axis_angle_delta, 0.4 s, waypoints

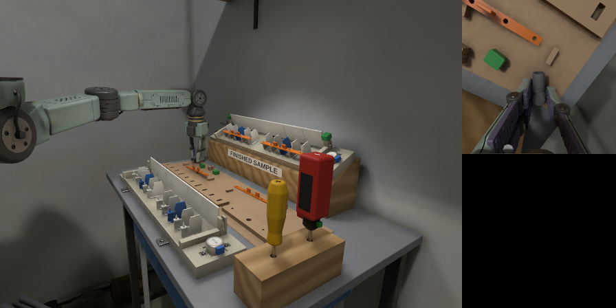R 847 288 26, 0 0 -100, -42 91 0, 20. Base. Camera 276 -690 339, 59 76 -26, 79 -61 1

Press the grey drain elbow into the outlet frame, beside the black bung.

position: -0.3 0.0 2.4; rotation: 0.00 0.02 -1.00 1.2; gripper: 1.0
base: 0.0 0.0 0.0
